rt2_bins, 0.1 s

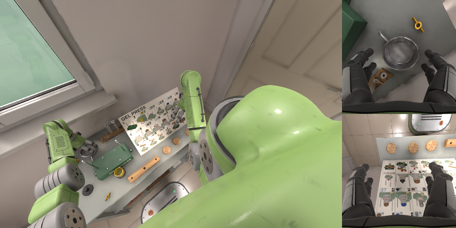R 380 -371 227, 0 0 -100, 0 100 0, 126, tips 18 -74 147, 18 74 147, -18 74 147, -18 -74 147. L 651 211 54, -1 0 -100, 72 69 0, 112, tips 19 64 146, 18 -64 147, -18 -63 147, -18 64 147. Base. Camera 92 -46 814, 47 -36 -81, -61 -79 0

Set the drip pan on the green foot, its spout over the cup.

0 128 128 128 128 128 128 0 128 128 128 128 128 128 128 128 128 128 128 128 128 128 128 128 128 128 29 128 128 128 128 128 128 128 128 128 128 128 128 128 128 128
